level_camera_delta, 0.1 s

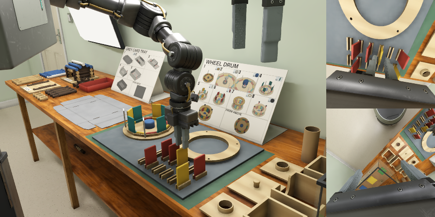R 134 81 463, 0 100 0, -10 0 99, 110. L 34 451 862, 0 100 0, 63 0 -78, 22. Base. Camera 552, -2 35 94, 100 6 0

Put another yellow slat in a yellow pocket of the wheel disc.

R500500500 L500521500500500500500
